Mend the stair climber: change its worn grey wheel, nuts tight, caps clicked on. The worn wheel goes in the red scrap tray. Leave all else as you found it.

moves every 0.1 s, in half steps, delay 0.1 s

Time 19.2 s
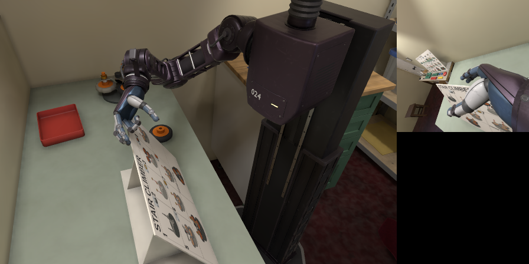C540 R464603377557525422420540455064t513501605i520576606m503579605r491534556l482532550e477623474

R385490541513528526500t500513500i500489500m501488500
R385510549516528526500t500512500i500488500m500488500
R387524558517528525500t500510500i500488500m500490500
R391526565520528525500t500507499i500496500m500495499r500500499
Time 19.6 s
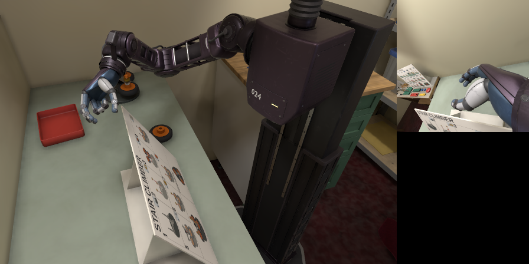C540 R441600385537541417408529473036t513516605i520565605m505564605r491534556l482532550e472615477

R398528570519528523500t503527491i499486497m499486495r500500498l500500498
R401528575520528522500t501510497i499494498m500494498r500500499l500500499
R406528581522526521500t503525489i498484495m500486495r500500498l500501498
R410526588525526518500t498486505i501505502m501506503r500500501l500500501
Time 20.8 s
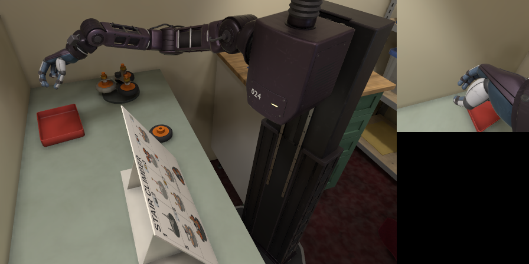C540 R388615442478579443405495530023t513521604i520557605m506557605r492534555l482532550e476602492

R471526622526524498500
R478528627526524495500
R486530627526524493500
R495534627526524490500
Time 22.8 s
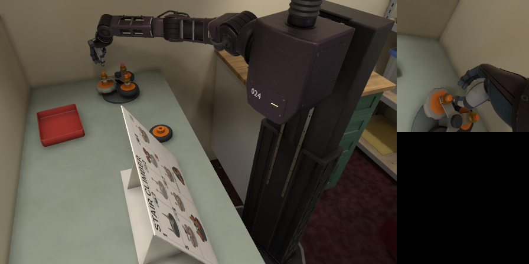C540 R397643530501600500427501568023t513521604i520557605m506557605r492534555l482532550e480594499

R507508496499496501500
R513524493499492501500
R513532493
R509528495501496501500
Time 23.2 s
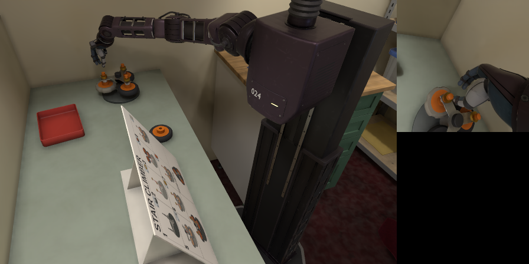C540 R398645530500600499425501566023t513521604i520557605m506557605r492534555l482532550e482595500

R504526496
R503530497
R503528497
R502522496t500501500i500499500m500499500
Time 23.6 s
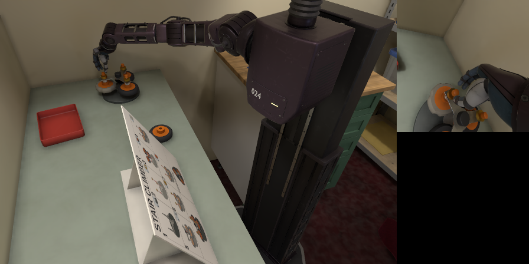C540 R399652530500600500424500565023t513521604i520557605m506557605r492534555l482532550e483599499

R503512497t500504500i500495500m500495500
R503506497i500495500
Rt500504500i500494500m500495500
Rt500503500i500494500m500495500
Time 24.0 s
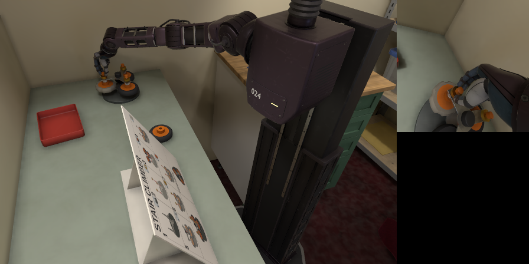C540 R399655529500600500424500565016t513524604i520553605m506553605r492534555l482532550e482600498

Rt500503501i500495500m500495500
Rt500503500i500499499m500500499
Rt500504500i499500499
Rt500505499i499495499m499496499
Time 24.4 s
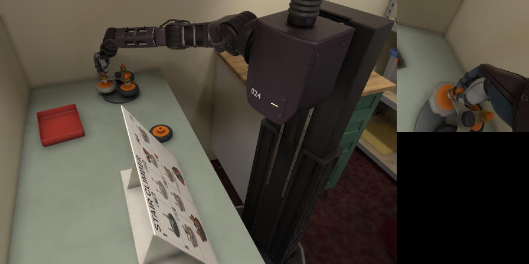C540 R399655530500600500424500565010t513528605i521550606m506551605r492534555l482532550e482600498

R503496497t501511496i498490498m499491497r500501498l501501498
R503494497t501513495i498489497m499489496r500500497
R503490497m500492496
R503488497t501515495i498490496m500492497r500500498l500500498
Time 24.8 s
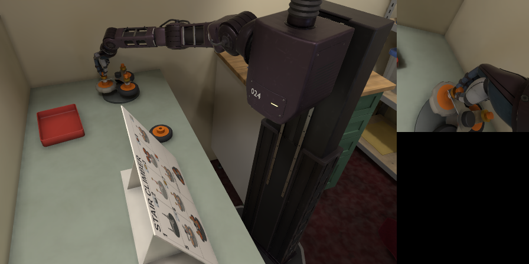C540 R398655530500600500424500565006t513529604i520549606m505548605r492534553l482533548e482600498

R503488497t501517493i498489495m500491496r500500498
R504486496t502519492i497488495r500500498l500500498
R504492496t502516493i498491496m499492496r500500498l501501498
R503496497t502513496i498492498m499493497r500500498
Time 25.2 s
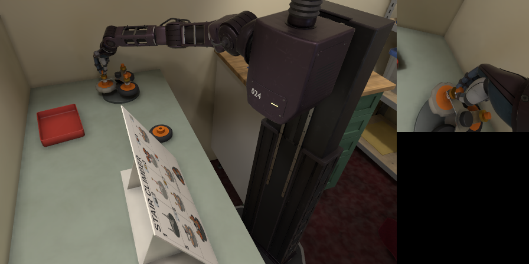C540 R399653529500600500424500565006t512530604i520548605m506548605r492534551l482533546e482600498

R503492497t502514495i498491497m499492496r500500498l500500498
R503484497t502513496i498492497m499493497r500501498l500500498
R503482497
Rr500501499l500501499
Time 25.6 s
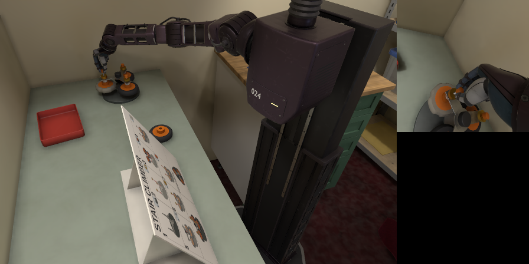C540 R398651529500600500424500565006t512529604i520547606m505548605r492534548l482534544e482599499

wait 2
Rr500501499
hold
R504498496
R506496495
hold
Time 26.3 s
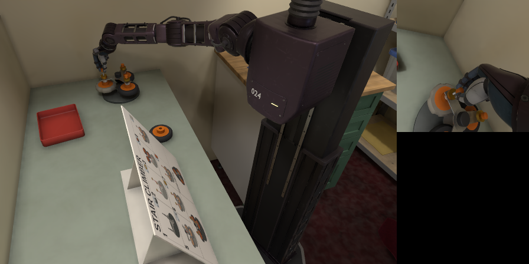C540 R399651529500600500424500565006t512529604i520547605m505547605r492536547l482535543e483598499

hold
hold
R503492489500490500500m500494497
R504486478500478500500t502512496i498493497m500495497
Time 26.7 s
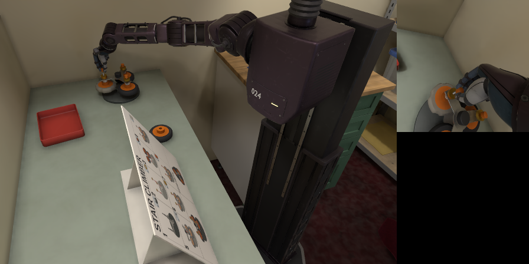C540 R399650529500600500424500565006t512529604i520547605m505547605r492536547l482535543e483598500

R507496455500468500500t502511497i498494498m500495498e519502515
R508514432500464500500t502510497m500496498
R509538407500464500500
R508556394500466500500t502512496i499492497m500495498
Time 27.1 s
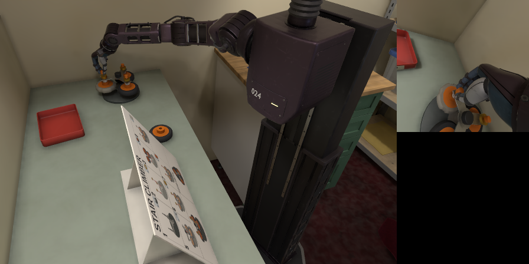C540 R400651521500600500413500549006t512529604i520548606m505548605r492536547l482535543e487599502

R509570389500470500500t502513496
R507574393497474500500t502513495m500494497
R509576404497478500500
R506572421499484501500
